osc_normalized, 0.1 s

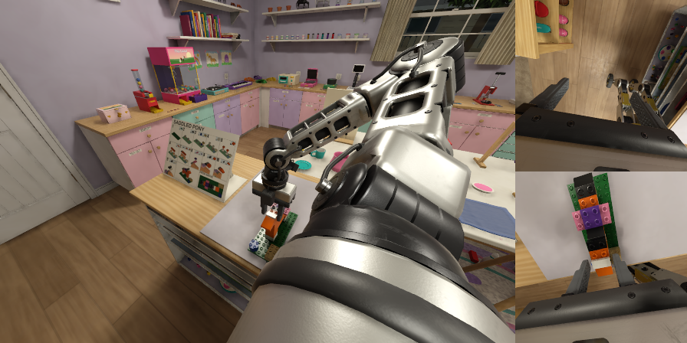R 234 -394 149, 0 0 -100, -100 -2 0, 41. L 351 395 377, 0 0 -100, 0 -100 0, 110. Base. Head -58 36. Camera 86 -74 559, 43 -69 -59, -85 -53 0

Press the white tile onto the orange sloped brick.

[0.000, 0.000, 0.000, 0.000, 0.000, 0.000, 0.23, 0.000, 0.000, 0.000, 0.000, 0.000, 0.000, -1.00, 0.000, 0.000, 0.000, 0.000, 0.000]
